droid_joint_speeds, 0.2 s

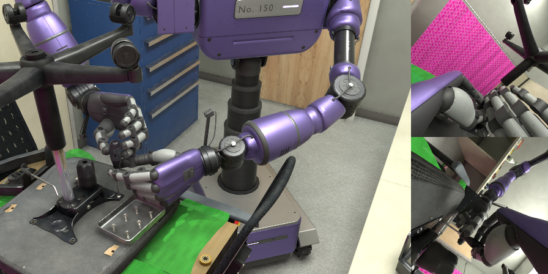R joints 8 116 -68 136 -95 -67 75, 539 -617 904, 96 -27 0, 27 96 0, 25, tips 26 59 217, 37 110 220, 7 111 219, -22 106 212, -48 110 191. L joints 70 -19 -93 59 -4 5 153, 553 -613 845, -53 -84 -14, -85 53 0, 4, tips 27 -63 216, 29 -107 219, 11 -78 110, -17 -75 98, -39 -73 89. Torso joints 328. Camera 1647 -705 1605, -81 26 -52, 29 96 2

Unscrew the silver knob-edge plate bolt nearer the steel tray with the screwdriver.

[-0.04, 0.00, 0.01, -0.11, -0.19, 0.00, 0.16, 0.94, 0.000, 0.000, 0.000, 0.000, 0.000, 0.000, 0.000, 0.000, 0.000, 0.000, 0.000, 0.000, 0.000, 0.000, 0.000, -0.12, 0.04, 0.10, 0.14, -0.05, -0.23, -0.10, 1.00, 0.000, 0.000, 0.000, 0.000, 0.000, 0.000, 0.000, 0.000, 0.000, 0.000, 0.000, 0.000, 0.000, 0.000, 0.000, 0.000]
